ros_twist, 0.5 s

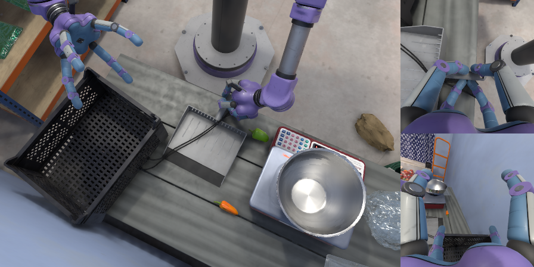R 640 -218 488, 61 79 -7, 71 -58 -40, 195, tips 0 -110 179, 109 0 179, 0 109 179, -109 0 179. L 470 82 56, -14 -57 -81, -76 -46 45, 27, tips 0 25 177, 15 8 171, -6 -22 175, -22 -9 174. Camera 958 97 1239, -28 -7 -96, -23 97 -1

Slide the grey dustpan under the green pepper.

right_twist: {linear: {x: 0.000, y: 0.000, z: 0.000}, angular: {x: 0.00, y: 0.00, z: 0.00}}
right_gripper: {position: 0.195}
right_thumb: {thumb_x: 0.000, thumb_y: 0.000, thumb_z: 0.000}
right_index: {index_x: 0.000, index_y: 0.000, index_z: 0.000}
right_middle: {middle_x: 0.000, middle_y: 0.000, middle_z: 0.000}
right_ring: {ring_x: 0.000, ring_y: 0.000, ring_z: 0.000}
left_twist: {linear: {x: 0.001, y: 0.028, z: -0.001}, angular: {x: 0.00, y: 0.00, z: 0.00}}
left_gripper: {position: 0.012}
left_thumb: {thumb_x: 0.000, thumb_y: 0.000, thumb_z: 0.000}
left_index: {index_x: 0.000, index_y: 0.000, index_z: 0.000}
left_middle: {middle_x: 0.000, middle_y: 0.000, middle_z: 0.000}
left_ring: {ring_x: 0.000, ring_y: 0.000, ring_z: 0.000}
